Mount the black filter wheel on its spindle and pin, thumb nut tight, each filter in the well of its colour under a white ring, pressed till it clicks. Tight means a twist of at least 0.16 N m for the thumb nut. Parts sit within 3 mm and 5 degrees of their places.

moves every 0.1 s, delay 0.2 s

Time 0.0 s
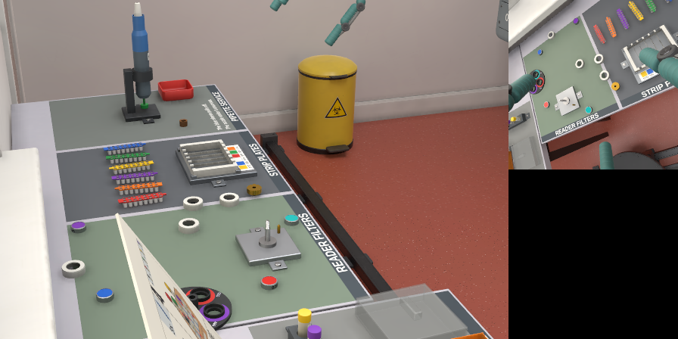C525 R520584573442575470453499588128e569475570

hold
R500502500
R500506500e500506500
R500511500e500511499
R500516500e500516500
R500521500e499520502
R500521500e499520503
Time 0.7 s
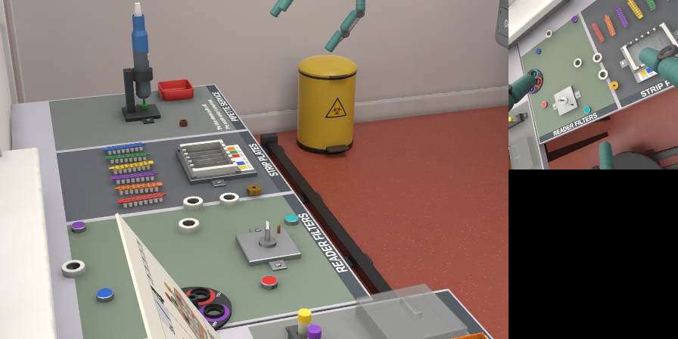C525 R520587573442575470453499588128e569478571

R500519500e500517502
R500520500e500519500
R500521500e500521499
R500520500e500521500
R500519500e500519499
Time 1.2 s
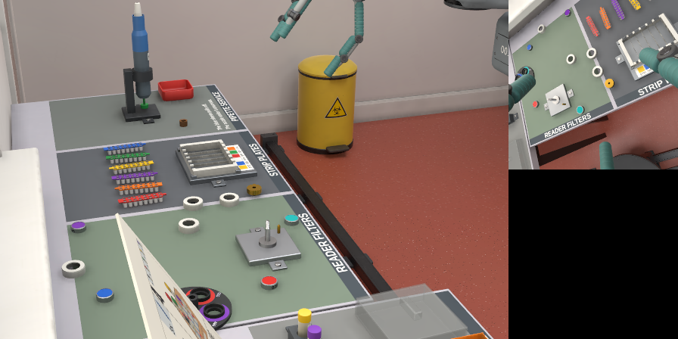C525 R520599573442575470453499588128e569488572

R500518500e500518499
R500518500e500518500
R500518500e500518499
R500518500e500517500
R500517500e500517500
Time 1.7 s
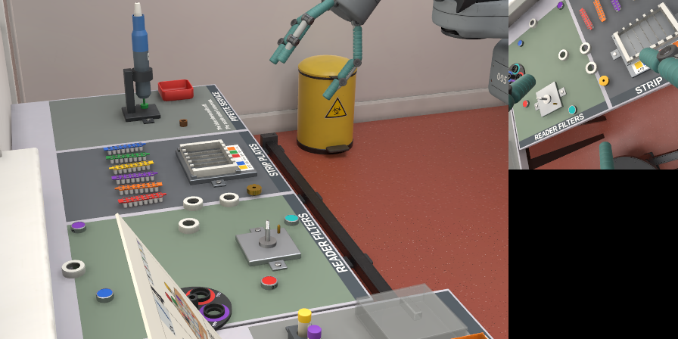C525 R520609573442575470453499588128e569499572

R500517500e501517499
R500520500e501520499
R500522500e500522499
R500521500e500521500
R500520500e500520501
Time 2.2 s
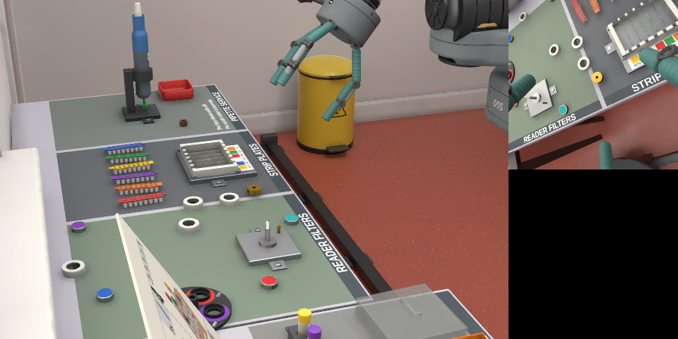C525 R520620573442575470453499588128e569509572

R500520500e500520500
R500519500e500520499
R500516500e501517497
R500511500e502513495
R500505500
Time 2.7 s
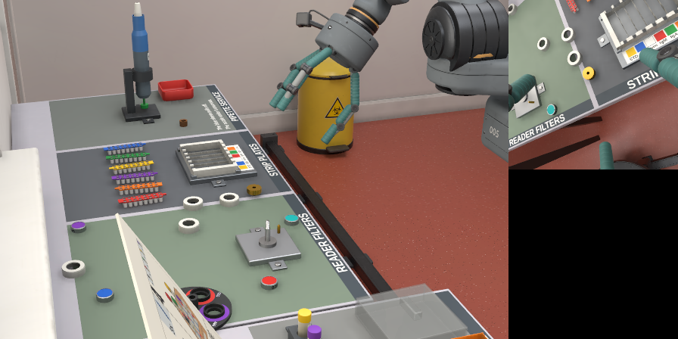C525 R520630573442575470453499588128e569520572

hold
hold
hold
hold
R498496493501500500460
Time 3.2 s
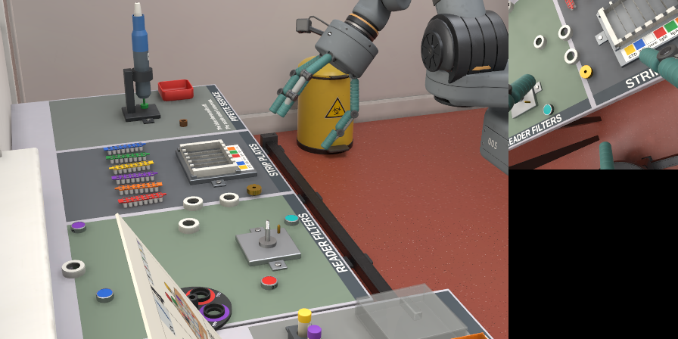C525 R520632573442575470453499588128e570524570

R494493484502499499460
R488496470504497497460
R484502459505495496460e487494455
R482506452507494496460e486498448
R482507450509494495460
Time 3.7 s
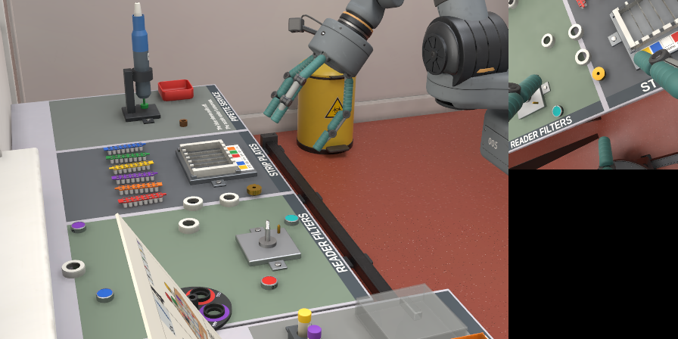C525 R516631564445578471450497587113e568521562

R481507450510493494460
R481507450509491493460
R481507449509490492460
R482507450510490492460
R483507450510490492500
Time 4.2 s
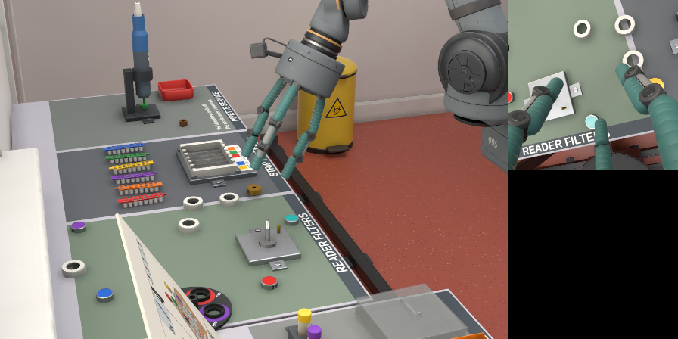C525 R506635537458588477438490578068e560519535

R483507450509490491500
R483506451508490491500
R483506452508491492500
R483506452508491492500
R483506451507491491500
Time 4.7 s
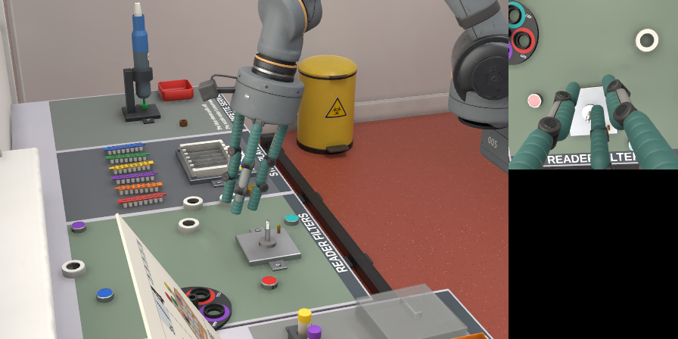C525 R496638511477597488422490562033e550520516

R482506452506491491500
R483507454505491493500
R485506457504492495500
R486505462503494496500
R488504471501496497500
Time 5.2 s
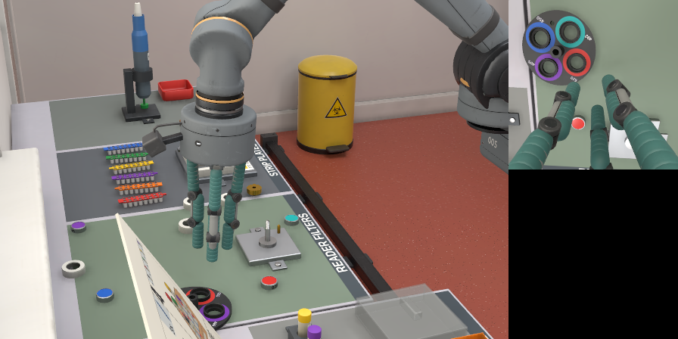C525 R486642485495600497411497546033e537531497

R491504478500498498500
R494504484500499499500
R496505488500499500500
R497504493500499500500
R498503498
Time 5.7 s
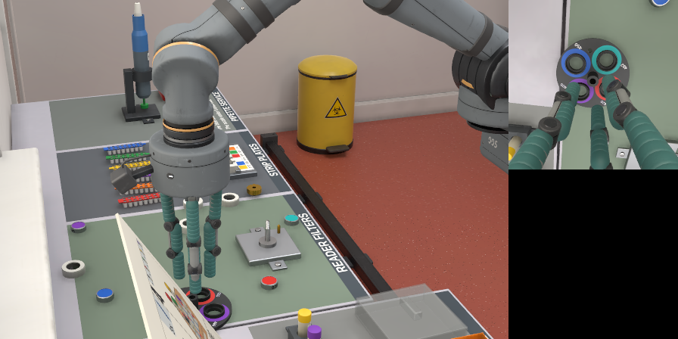C525 R481644472500600500409500541033e530541487

R499502500
hold
hold
hold
R499506503
R499513505
